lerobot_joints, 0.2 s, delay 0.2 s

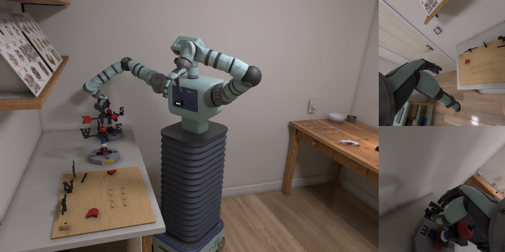R joints 59 112 -93 85 141 -117 -141, 163 -677 199, -9 -22 -97, -97 26 3, 29, tips 13 18 104, 18 60 105, 3 60 105. L joints 117 81 -69 116 130 -109 98, 422 199 501, 0 0 -100, -100 0 0, 81, tips 13 10 103, 18 -89 104, 3 -90 105. Torso joints 297. Base. Camera 1362 1025 807, -74 -57 -34, -62 78 4
{"right_j1.pos": 58.8, "right_j2.pos": 112.2, "right_j3.pos": -93.4, "right_j4.pos": 84.8, "right_j5.pos": 140.6, "right_j6.pos": -117.0, "right_j7.pos": -140.5, "right_grip.pos": 36, "right_thumb_x.pos": 12.9, "right_thumb_y.pos": 18.3, "right_thumb_z.pos": 104.1, "right_index_x.pos": 18.0, "right_index_y.pos": 60.4, "right_index_z.pos": 105.1, "right_middle_x.pos": 3.5, "right_middle_y.pos": 60.2, "right_middle_z.pos": 105.3, "left_j1.pos": 117.1, "left_j2.pos": 80.9, "left_j3.pos": -69.0, "left_j4.pos": 115.6, "left_j5.pos": 130.2, "left_j6.pos": -108.7, "left_j7.pos": 97.6, "left_grip.pos": 100, "left_thumb_x.pos": 12.7, "left_thumb_y.pos": 10.3, "left_thumb_z.pos": 103.3, "left_index_x.pos": 17.8, "left_index_y.pos": -89.0, "left_index_z.pos": 104.3, "left_middle_x.pos": 3.4, "left_middle_y.pos": -89.5, "left_middle_z.pos": 105.2, "t1.pos": 296.6, "forward.pos": 0.0, "left.pos": 0.0, "turn_left.pos": 0.0}

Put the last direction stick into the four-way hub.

{"right_j1.pos": 70.6, "right_j2.pos": 119.9, "right_j3.pos": -93.8, "right_j4.pos": 87.5, "right_j5.pos": 146.8, "right_j6.pos": -128.5, "right_j7.pos": -129.8, "right_grip.pos": 37, "right_thumb_x.pos": 12.7, "right_thumb_y.pos": 18.1, "right_thumb_z.pos": 104.1, "right_index_x.pos": 17.9, "right_index_y.pos": 61.2, "right_index_z.pos": 105.1, "right_middle_x.pos": 3.5, "right_middle_y.pos": 59.7, "right_middle_z.pos": 104.5, "left_j1.pos": 117.0, "left_j2.pos": 80.8, "left_j3.pos": -69.1, "left_j4.pos": 115.7, "left_j5.pos": 130.0, "left_j6.pos": -108.6, "left_j7.pos": 97.6, "left_grip.pos": 100, "left_thumb_x.pos": 12.7, "left_thumb_y.pos": 10.3, "left_thumb_z.pos": 103.3, "left_index_x.pos": 17.8, "left_index_y.pos": -89.0, "left_index_z.pos": 104.3, "left_middle_x.pos": 3.4, "left_middle_y.pos": -89.5, "left_middle_z.pos": 105.2, "t1.pos": 297.5, "forward.pos": 0.0, "left.pos": -0.1, "turn_left.pos": 0.0}
